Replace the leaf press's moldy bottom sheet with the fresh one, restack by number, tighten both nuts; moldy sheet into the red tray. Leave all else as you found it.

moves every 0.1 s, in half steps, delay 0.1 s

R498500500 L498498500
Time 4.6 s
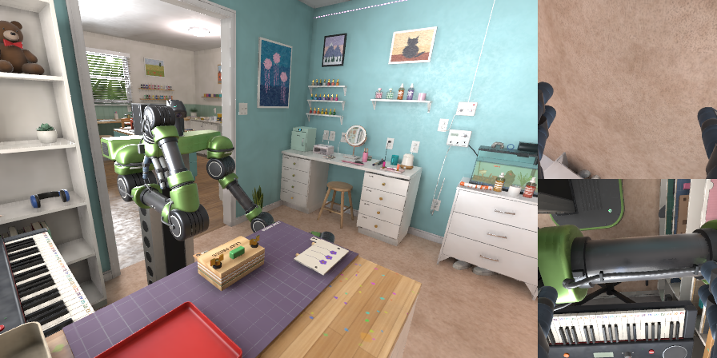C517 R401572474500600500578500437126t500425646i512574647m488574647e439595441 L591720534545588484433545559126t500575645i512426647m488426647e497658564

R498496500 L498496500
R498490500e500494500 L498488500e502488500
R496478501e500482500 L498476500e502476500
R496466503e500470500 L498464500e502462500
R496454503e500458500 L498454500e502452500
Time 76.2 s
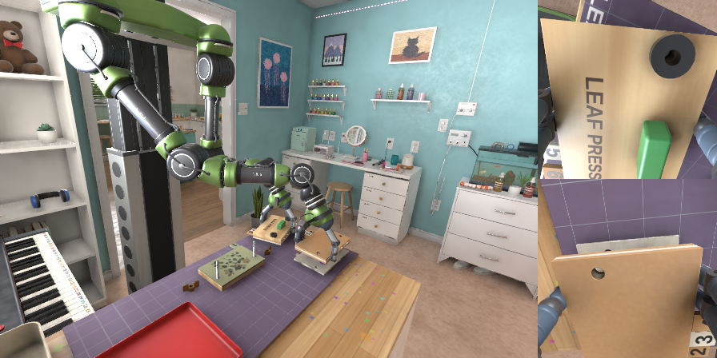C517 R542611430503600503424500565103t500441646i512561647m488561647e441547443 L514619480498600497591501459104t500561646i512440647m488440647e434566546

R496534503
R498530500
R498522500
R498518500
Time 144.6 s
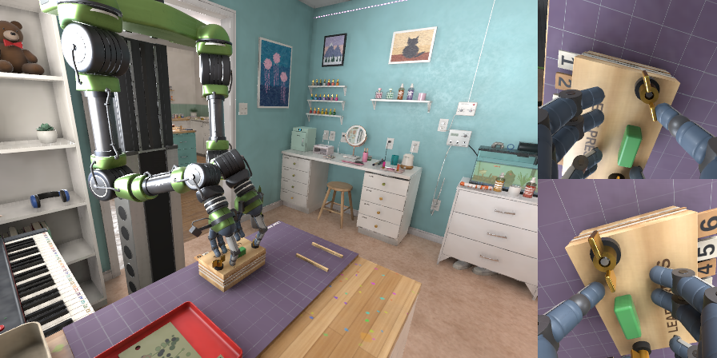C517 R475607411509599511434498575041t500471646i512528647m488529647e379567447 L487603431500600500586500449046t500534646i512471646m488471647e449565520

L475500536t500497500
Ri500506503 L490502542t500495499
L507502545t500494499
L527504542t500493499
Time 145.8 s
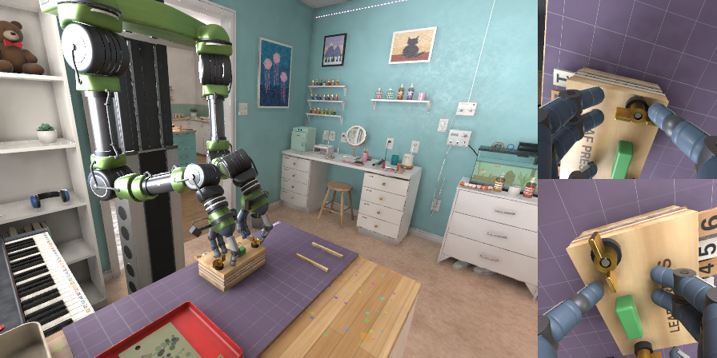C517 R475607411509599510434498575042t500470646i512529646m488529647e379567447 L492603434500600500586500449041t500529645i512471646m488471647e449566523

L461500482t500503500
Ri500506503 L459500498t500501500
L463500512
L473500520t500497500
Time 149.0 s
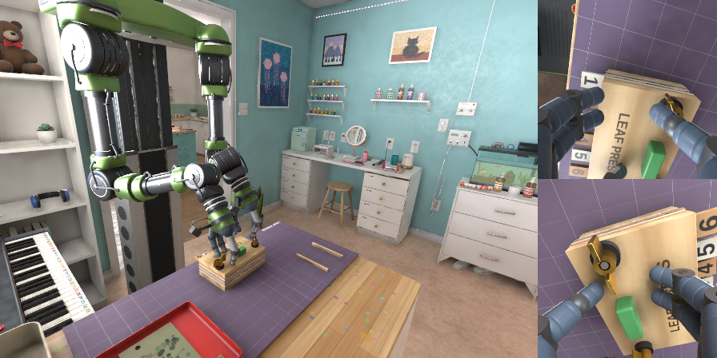C517 R475607412509599511434497575041t500470645i512528646m488529647e379567447 L485603440500600499586499449041t500529645i512471646m488471647e446567529

hold
hold
L499502494500492500500
Ri500509503 L488500490500488500500
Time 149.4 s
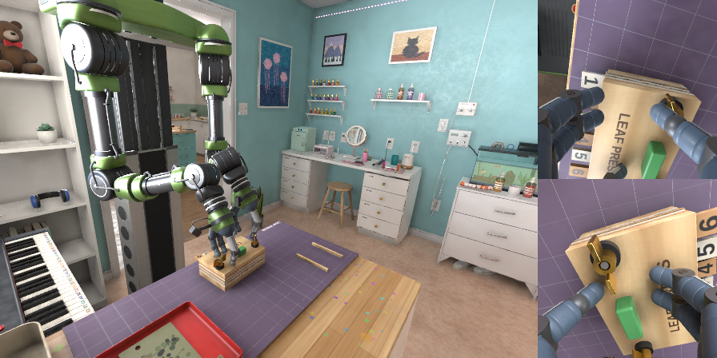C517 R475607412509599511434497575041t500470645i512528646m488529647e379567447 L485603440500600499586499449042t500530645i512471646m488471647e446567529

R498514500 L488494490
R496506501 L495486493500494502500t500508501
R496490501 L500470498t500504501
R496472503 L502458502t500510500i500492501m500492500
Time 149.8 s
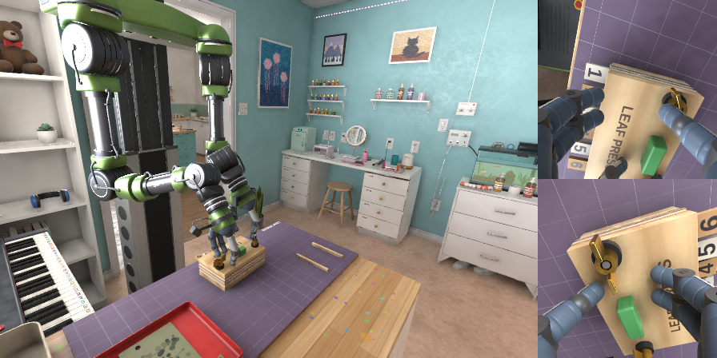C517 R475606411508599511434497575042t500470645i512529647m488529647e379567447 L483602438500600499588500453050t500539646i512471646m488471647e446567528

R496454503 L506456513500496500500t500518498i500484500m500484499
R496442503t500496500i500501498m500504500 L512462526500492500500t500517498i500477500m500476499
R494446499t500487500i500506497m500512500 L521472545500488500500t500517499i500473500m500473500
R489456494498502500500t500479500i500514498m500520500 L530482560500484500500t500515501i500474500m500474500
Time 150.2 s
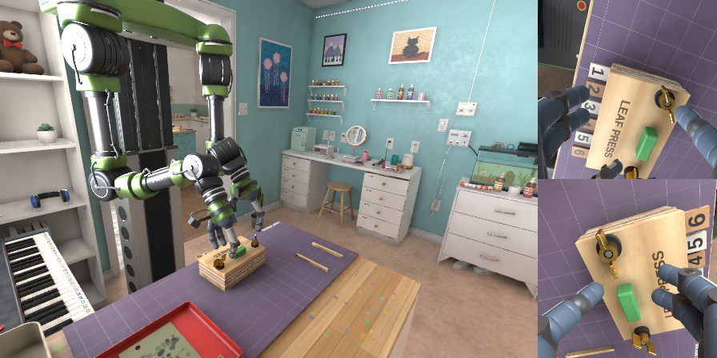C517 R474599411509599511434498575048t500469645i512536648m488531647e379567447 L484595441500600499590500456085t500555645i512454647m488454647e446567527

R477470481496506503500t500474500i500522499m500526500 L535488569502482500500t500515501i500477500m500477500
R463480469497510505500t500475500i500524500m500525500 L538488575502480500500i500485499
R449486457495514505500t500474500i500525500m500526500 L538486577502478500500t500508499
R441488448495516507500 L538486575500478498500
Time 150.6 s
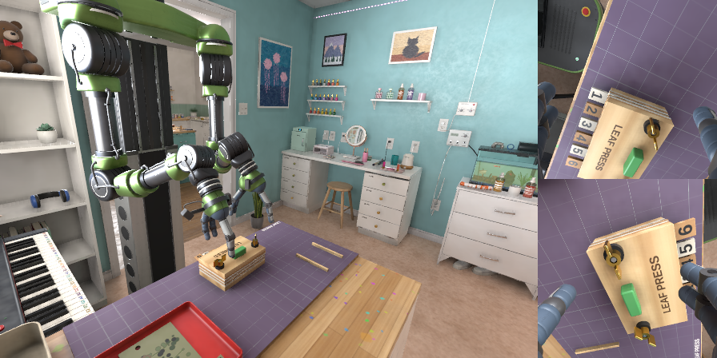C517 R470594407508599509437498577102t500439646i512560648m488559647e380567447 L491592453499600500594500466126t500572646i512427647m488427647e445567533

R437488445493518507500i500510499m500511499 L533488570500480498500
R436488443493518507500 L530490562500484500500
R437488445493518507500 L522492547502488500500
R439488445493518507500 L515496530502492500500
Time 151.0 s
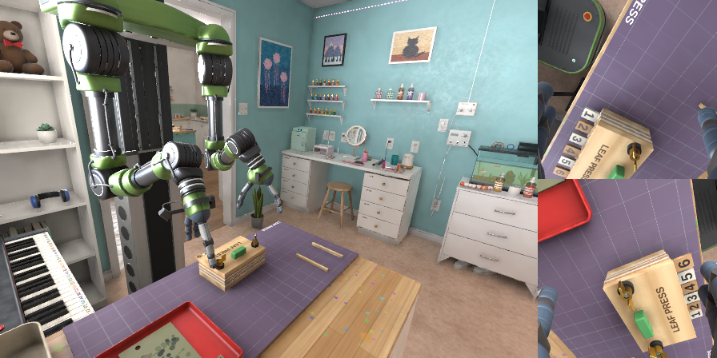C517 R460592397505600505445499584126t500425646i512574647m488573647e377567448 L496590464500600499597500477126t500575645i512426647m488426647e443567539

R441490448493516507500 L506498515
R446490454495514507500
R458492464495510507500
R472494476497508505500
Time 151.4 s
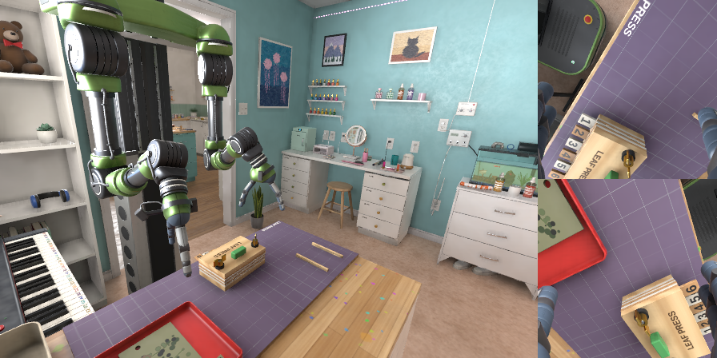C517 R450590388502600501453500588126t500425646i512574647m488574647e376567450 L498590467500600500598500479126t500575645i512426647m488426647e442567540

R484496488
R493498497
hold
hold
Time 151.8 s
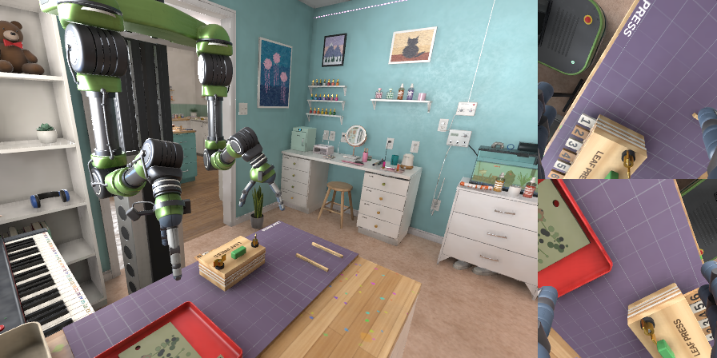C517 R448590386500600500456500590126t500425646i512574647m488574647e377567450 L498590467500600500598500479126t500575645i512426647m488426647e442567540

hold
hold
hold
hold
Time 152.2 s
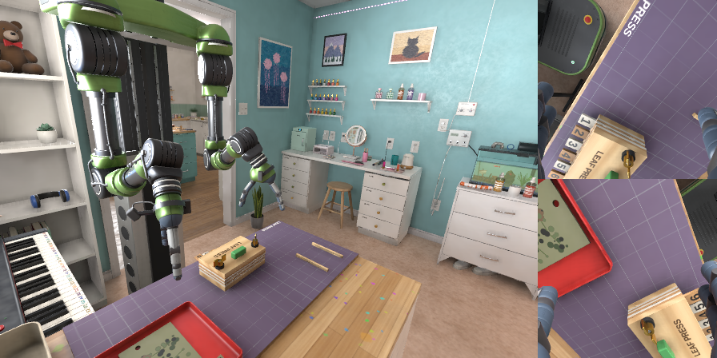C517 R448590386500600500455500590126t500425646i512574647m488574647e377567450 L498590467500600500598500479126t500575645i512426647m488426647e442567540

hold
hold
hold
hold
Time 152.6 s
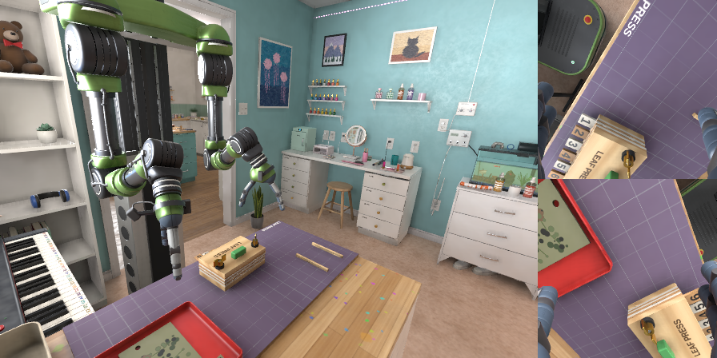C517 R448590386500600500455500590126t500425646i512574647m488574647e377567450 L498590467500600500598500479126t500575645i512426647m488426647e442567540

done
